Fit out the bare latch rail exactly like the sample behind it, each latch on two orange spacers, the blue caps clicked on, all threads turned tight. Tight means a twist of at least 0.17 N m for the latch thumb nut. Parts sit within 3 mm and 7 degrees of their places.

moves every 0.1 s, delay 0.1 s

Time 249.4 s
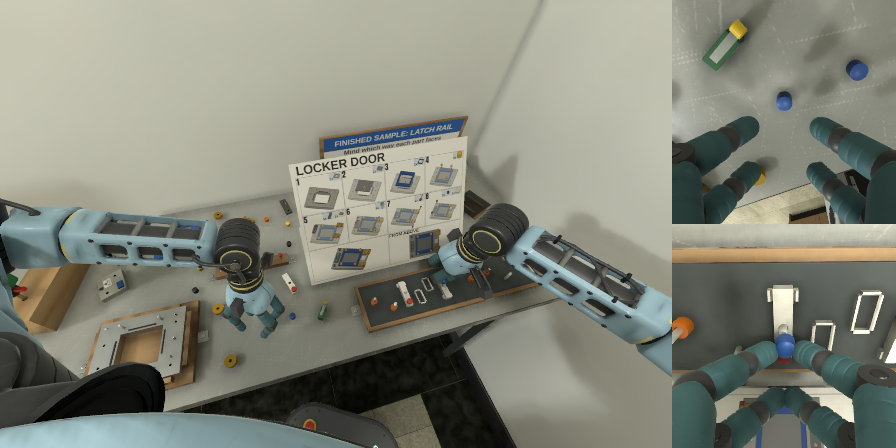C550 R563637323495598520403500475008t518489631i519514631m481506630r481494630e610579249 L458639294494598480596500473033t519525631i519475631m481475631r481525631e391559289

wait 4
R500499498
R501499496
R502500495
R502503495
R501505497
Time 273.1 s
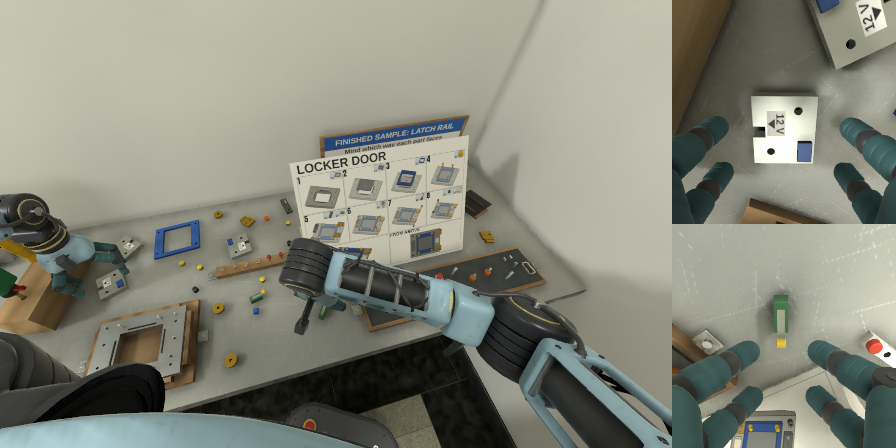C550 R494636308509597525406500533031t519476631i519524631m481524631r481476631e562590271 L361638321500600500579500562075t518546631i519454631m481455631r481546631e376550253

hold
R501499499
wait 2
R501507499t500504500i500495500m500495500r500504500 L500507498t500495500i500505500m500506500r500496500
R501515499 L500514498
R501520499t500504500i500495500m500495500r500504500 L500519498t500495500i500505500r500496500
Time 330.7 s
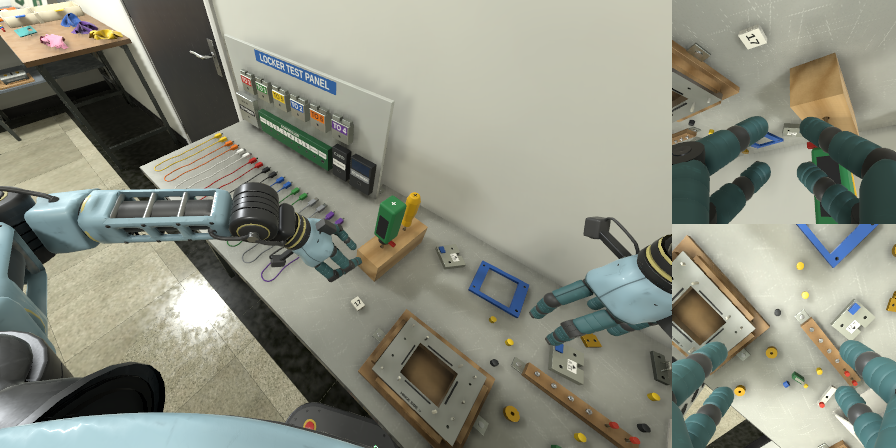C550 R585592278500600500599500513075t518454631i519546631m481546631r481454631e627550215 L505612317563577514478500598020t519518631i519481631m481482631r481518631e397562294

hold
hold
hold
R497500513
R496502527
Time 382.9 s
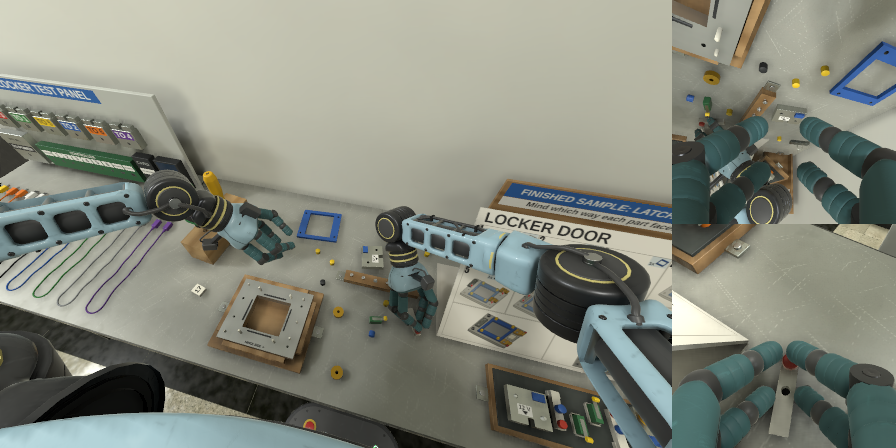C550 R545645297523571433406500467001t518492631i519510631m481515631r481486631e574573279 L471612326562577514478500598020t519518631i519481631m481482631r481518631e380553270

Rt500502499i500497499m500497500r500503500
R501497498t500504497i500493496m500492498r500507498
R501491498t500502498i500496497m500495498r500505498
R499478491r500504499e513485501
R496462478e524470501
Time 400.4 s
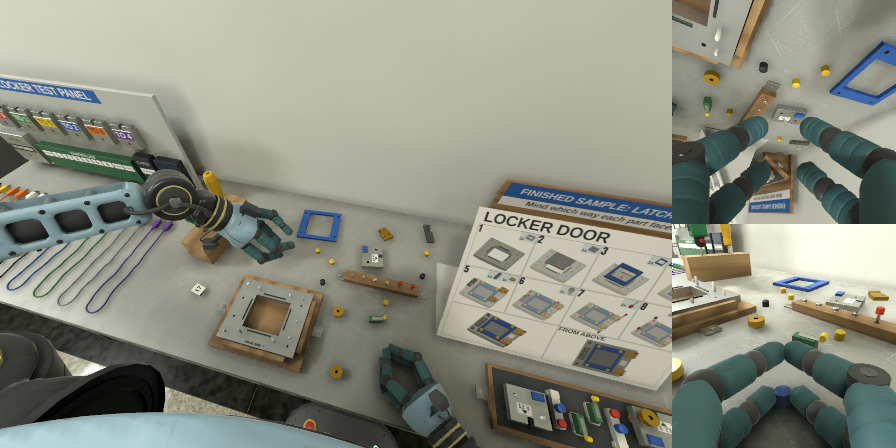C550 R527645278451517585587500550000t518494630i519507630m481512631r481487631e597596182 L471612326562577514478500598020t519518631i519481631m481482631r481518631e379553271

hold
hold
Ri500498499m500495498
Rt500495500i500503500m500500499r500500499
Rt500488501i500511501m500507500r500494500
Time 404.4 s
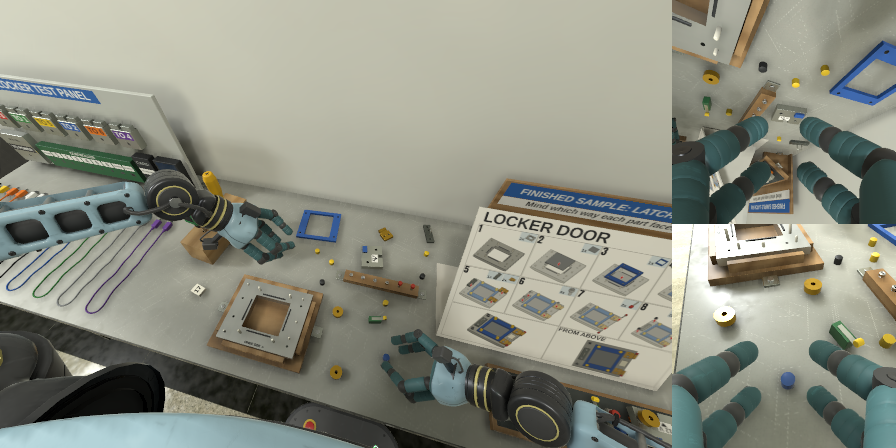C550 R529639276428560535543499590033t518475631i519525631m481525631r481475631e620578207 L471612326562577514478500598020t519518631i519481631m481482631r481518631e379553271

R499491507495462471500
R499493508498462471500
R498494509501462470500
R497496509505462470500
R496498508508463471500e470505563
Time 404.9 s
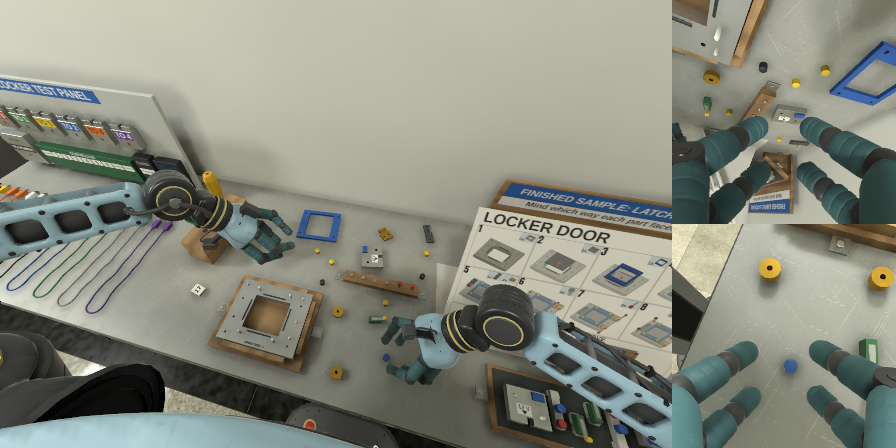C550 R529636278451587495489499599033t518475631i519525631m481525631r481475631e613588230 L471612326562577514478500598020t519518631i519481631m481482631r481518631e379553271

R496500508511463472500e472496558
R497501507514463474500
R498502506516463476500
R498503504519463478500
R498504502519466481500
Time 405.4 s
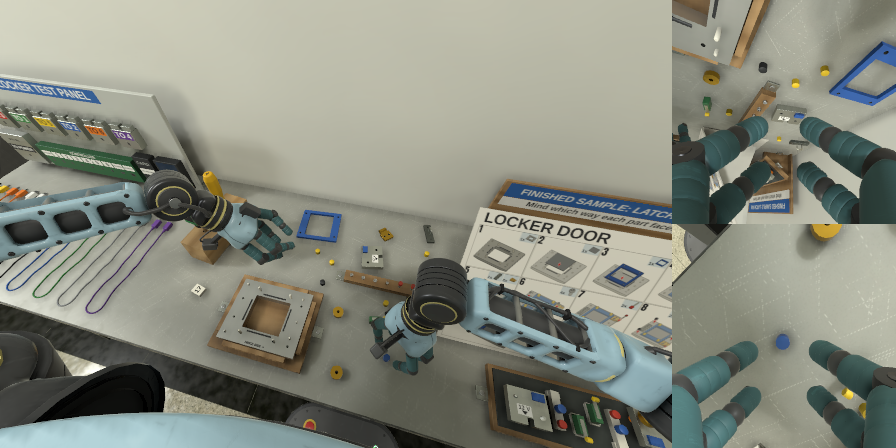C550 R529637281492600495439499579033t518475631i519525631m481525631r481475631e602588252 L471612326562577514478500598020t519518631i519481631m481482631r481518631e379553270

R499504500517472486500
R500503499512481491500
R500501499507489495500
hold
hold
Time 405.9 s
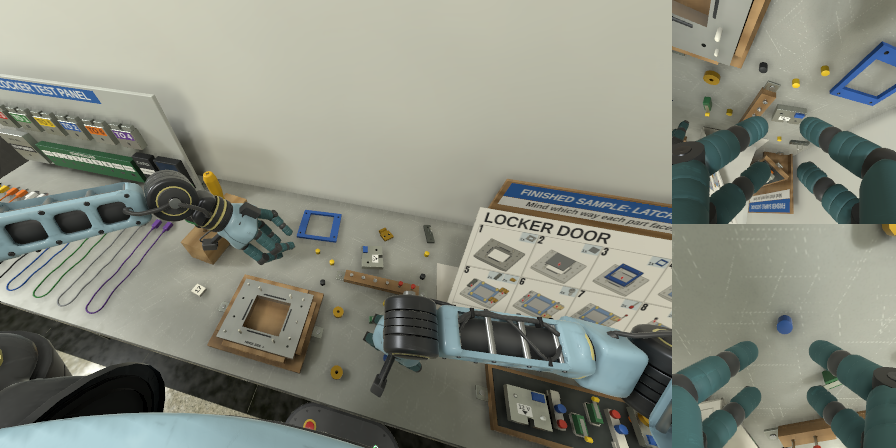C550 R528638283510598517414500551033t518475631i519525631m481525631r481475631e598586259 L471612326562577514478500598020t519518631i519481631m481482631r481518631e379553271

hold
R500508498t500505500i500494500m500495500r500505500
R500516498
R500522499t500505500i500494500m500495500
R501521500500500501500t500505500i500494500m500495500r500505500
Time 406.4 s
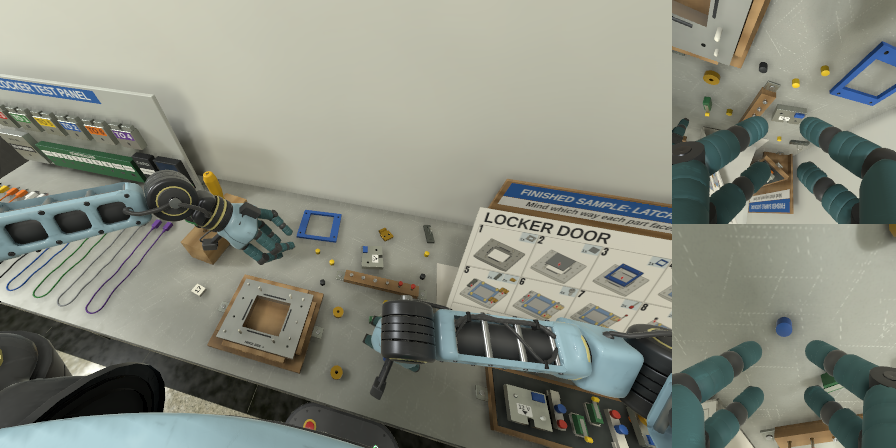C550 R528641283511598518413500550026t518479631i519521631m481522631r481478631e597587258 L471612326562577514478500598020t519518631i519481631m481482631r481518631e379553271

R500517499t500505500i500494500m500495500
R501512499t500505500i500494500m500495500r500504500
Rt500505500i500494500m500495500r500504500
Rt500505500i500494500m500495500r500504500
Rt500501500i500499500m500495500r500504500
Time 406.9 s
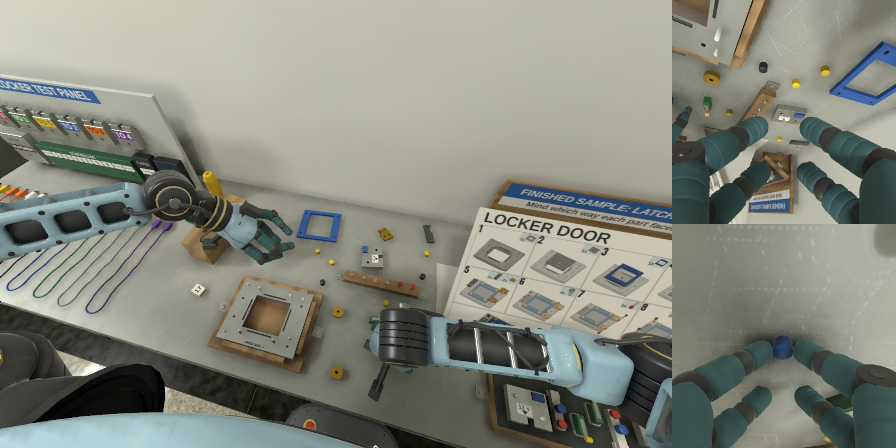C550 R528647283510598518413500550011t518486631i519513631m481515631r481484631e597589257 L471612326562577514478500598020t519518631i519481631m481482631r481518631e379553271

Rm500495500r500504500
Rm500495500r500504500
Rm500495500r500504500
Rm500495500r500504500
Rr500504500
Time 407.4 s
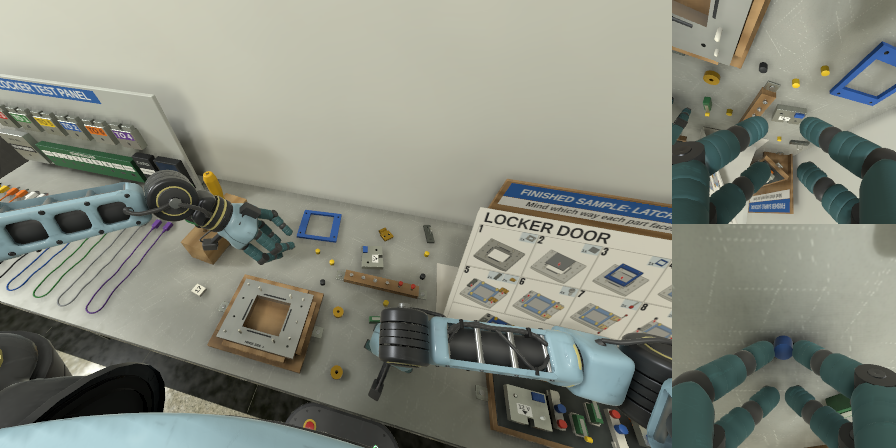C550 R528647283510598518413499550010t518486631i519513631m481508631r481489631e597589257 L471612326562577514478500598020t519518631i519481631m481482631r481518631e380553271

Rr500505500
R501500499t500501499i500498499r500501499
R501495499t500505498i500493497m500493497r500505497
R503486498500503500500t500506498i500490496m500491495r500508496
R515468496500514500500
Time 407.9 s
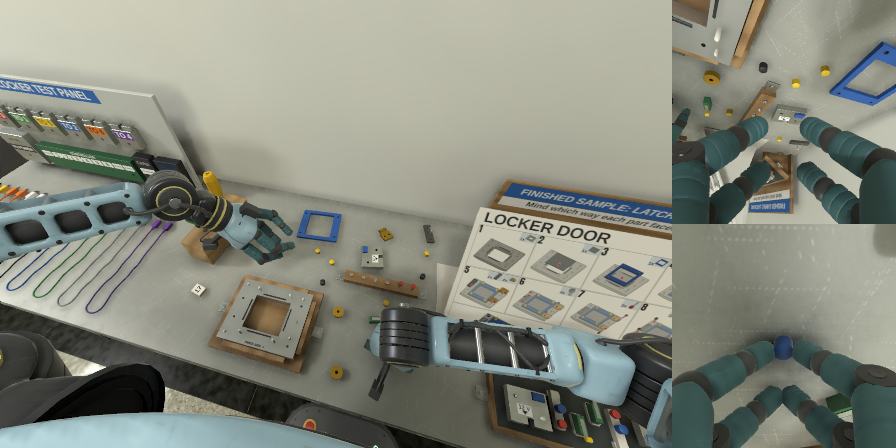C550 R528646283510598518413500550009t518487631i519513631m481505631r481492631e597589257 L471612326562577514478500598020t519518631i519481631m481482631r481518631e379553271

R531454493500527500500t500504499i500494498m500495497r500505498e520485493
R551455489500536499500i500493498m500494498
R566465486500541499500t500505498i500492497m500493497r500506497
R576479483500543499500i500491497m500492497r500507497
R581489480500544499500
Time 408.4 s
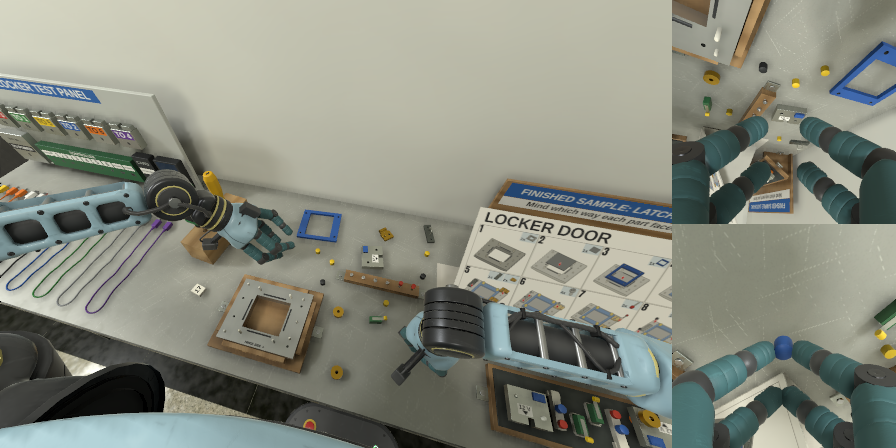C550 R545631279516598512442499581009t518487631i519513631m481505631r481492630e607583251 L471612326562577514478500598020t519518631i519481631m481482631r481518631e379553270

R582496478499544499500
R582499477499543499500m500492496
R582499476499543499500
R581499476500543499500
R581499474500543499500t500504499i500494498m500495498r500505498
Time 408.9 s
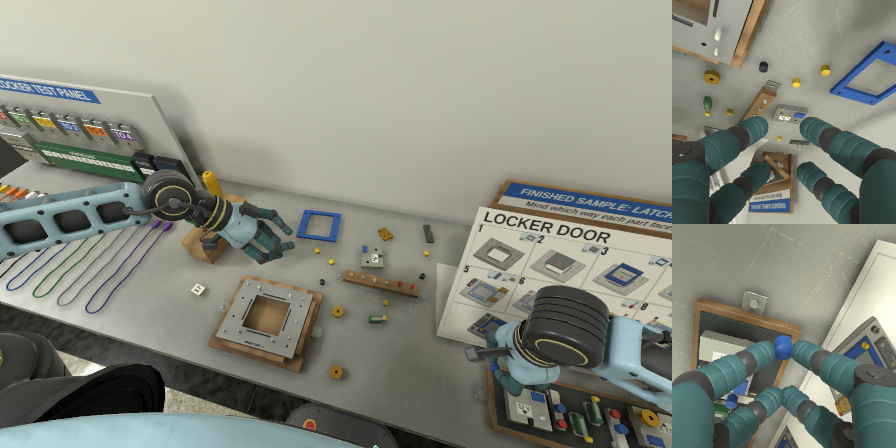C550 R579629270520598499501500600009t518487631i519512631m481504631r481492630e624568222 L471612326562577514478500598020t519518631i519481631m481482631r481518631e379553271

R580499473500543499500t500503499m500496498r500504498
R580499472500543499500
R579499470500543499500
R578499469500543499500e490471467
R578499468500543499500
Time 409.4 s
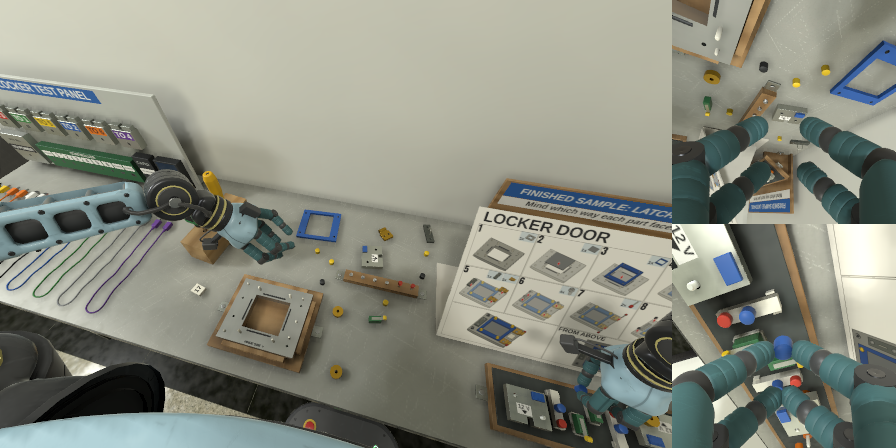C550 R613629259516598488560501580009t518487631i519513631m481505631r481492630e624547199 L471612326562577514478500598020t519518631i519481631m481482631r481518631e379553271

R577499467500543499500
R577500465500542499500t500504499m500495498
R576500464499542499500i500493497m500494497r500506498
R576500462499542499500t500505499i500492497m500493497r500507498
R574505462499542499500t500506498i500491496m500492496r500508497
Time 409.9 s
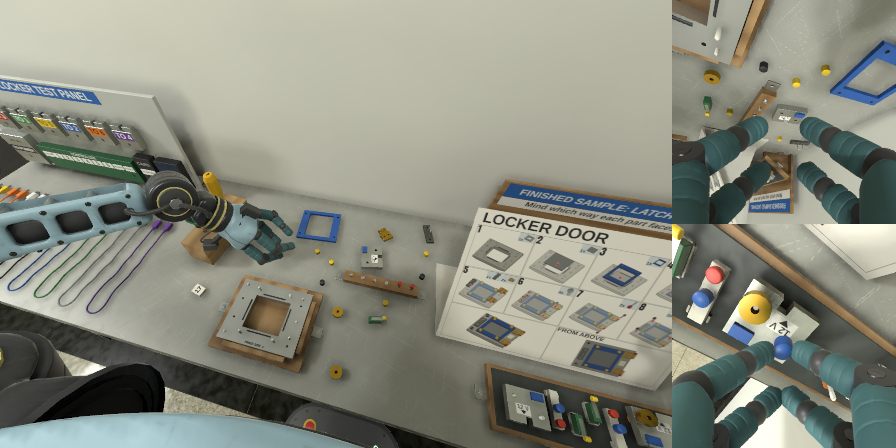C550 R645630244505598480595501530009t518487631i519512631m481504631r481492630e621541191 L471612326562577514478500598020t519518631i519481631m481482631r481518631e379553271

R570511463500541499500i500491497
R555519469500535499500r500507497
R537524478500528499500
R519519488499517498500
hold
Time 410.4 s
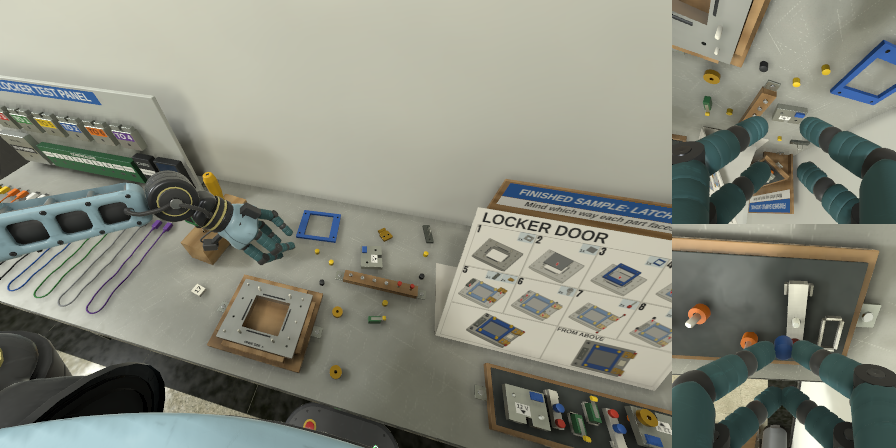C550 R669636231494598480597501477009t518487631i519512631m481504631r481492631e622546196 L471612326562577514478500598020t519518631i519481631m481482631r481518631e379553271

hold
Rt500504499i500494498m500495498r500505498
Rt500503499m500496498r500504498
R499500500
R500500501
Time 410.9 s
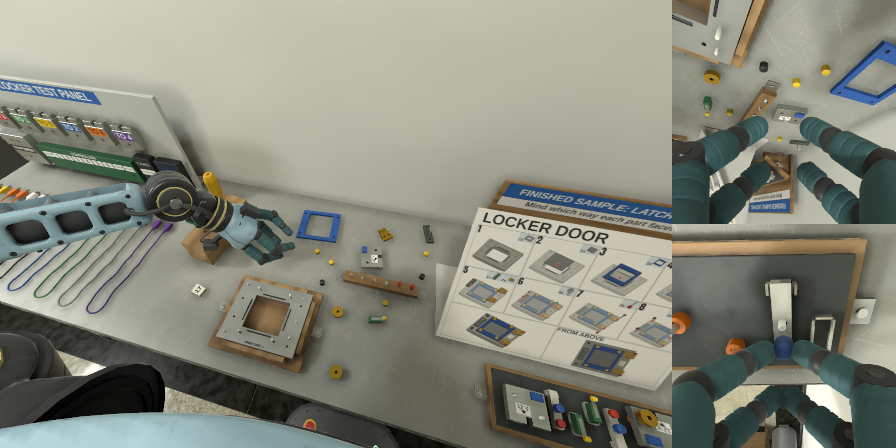C550 R671638231495598480596500474009t518487631i519513631m481505631r481492631e623547197 L471612326562577514478500598020t519518631i519481631m481482631r481518631e379553271

R500500503
R500499505
R499499507
R499500506
R499503504
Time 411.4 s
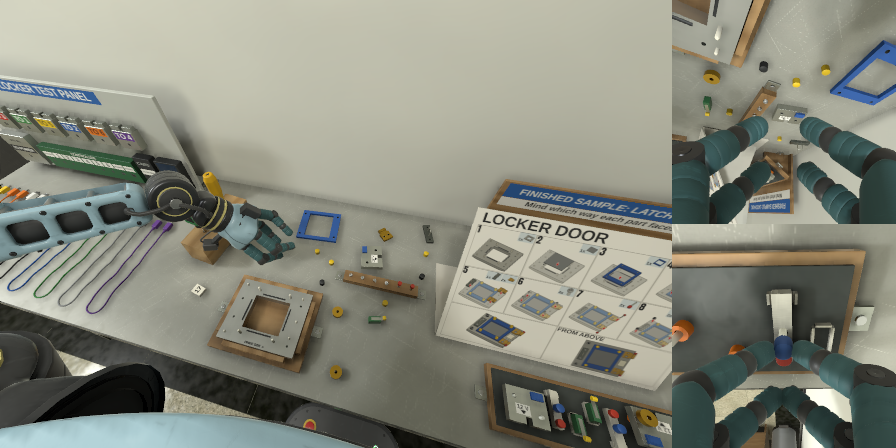C550 R671638233495598480597500474009t518487631i519513631m481505631r481492631e623548198 L471612326562577514478500598020t519518631i519481631m481482631r481518631e379553271

R500505501
R500506500
R499505499
R499504499
hold
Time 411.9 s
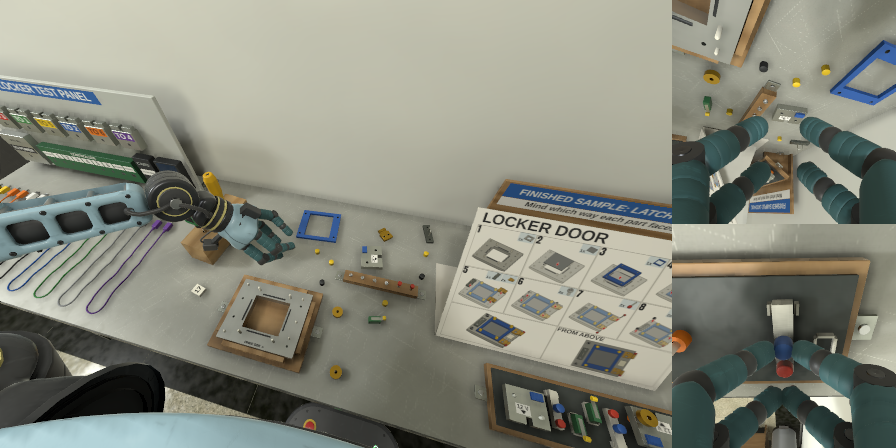C550 R671640233495598479597500474009t518487631i519513631m481505631r481492631e624550200 L471612326562577514478500598020t519518631i519481631m481482631r481518631e379553271

hold
R499499499
Rm500494497r500505498
hold
R499500500
Rm500495498
hold
Ri500495498r500504499
Rt500501499i500498499m500498499r500501499
Rt500499500i500501500m500501500r500499500
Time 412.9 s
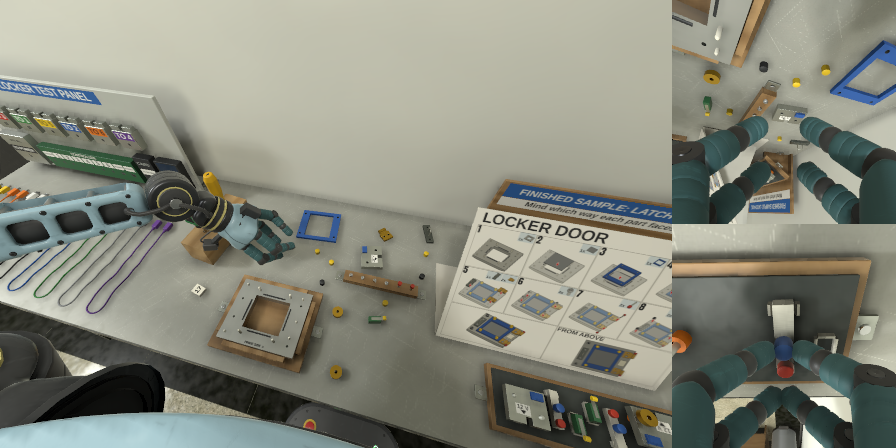C550 R671640233495598480597500474009t518487631i519513631m481505631r481492631e624550200 L471612326562577514478500598020t519518631i519481631m481482631r481518631e379553271

Rt500497500i500503500m500503500r500497500
Rt500495500i500505500m500505500r500495500
Rt500495500i500505500m500510500r500493500
Rt500499500i500502500m500509500
Rm500507500
hold
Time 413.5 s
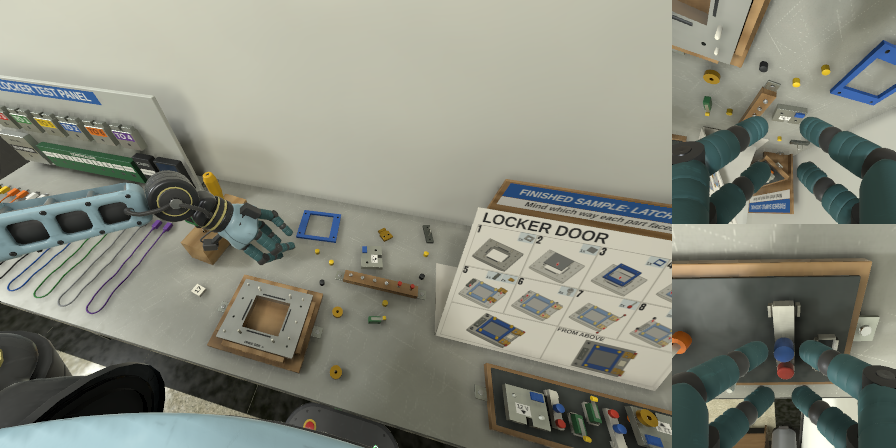C550 R671640233495598479597500474020t518482631i519518632m481514631r481484631e624550200 L471612326562577514478500598020t519518631i519481631m481482631r481518631e379553271

R499495499
R499492499501500500500
R499491498504500500500
R499492497507500499500
R499495497507500499500
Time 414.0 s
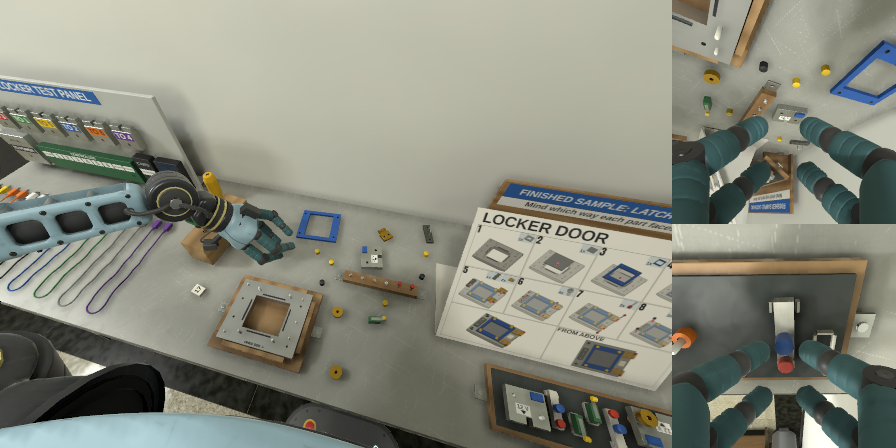C550 R671638233495598482597500474018t518483631i519518632m481517631r481484631e623548198 L471612326562577514478500598020t519518631i519481631m481482631r481518631e379553271

hold
hold
R499499499
hold
hold
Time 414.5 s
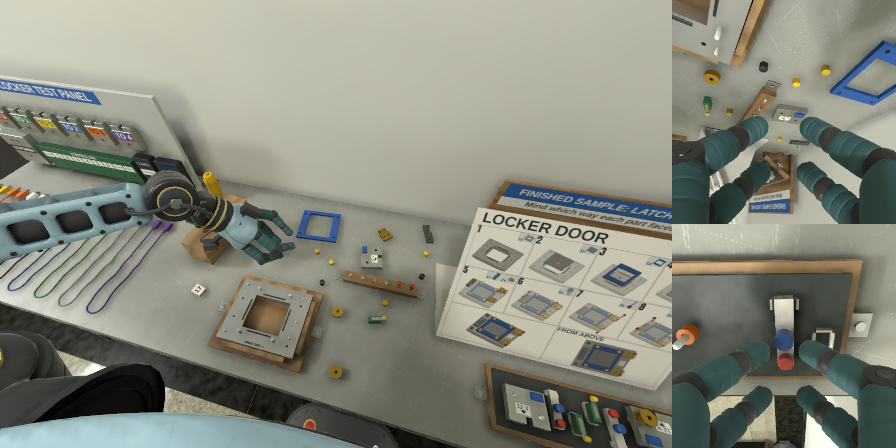C550 R671638233496599487597501474018t518483631i519518631m481517631r481484631e623546196 L471612326562577514478500598020t519518631i519481631m481482631r481518631e379553271

hold
hold
R498499499
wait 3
Rt500505500i500494499m500496500r500504500
Rm500495500
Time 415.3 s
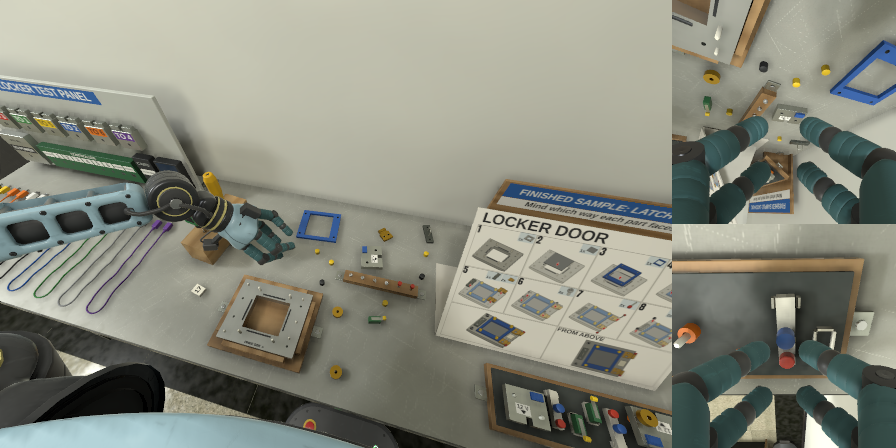C550 R670637233496599487597501474018t518483631i519518631m481517631r481484631e623546196 L471612326562577514478500598020t519518631i519481631m481482631r481518631e379553271

Rt500505500i500494500r500504500
Rt500505500i500495500m500495500r500504500
Rt500505500i500495500m500495500r500504500
Rt500505500i500495500m500495500r500504500
Rt500505500i500495500m500495500r500504500
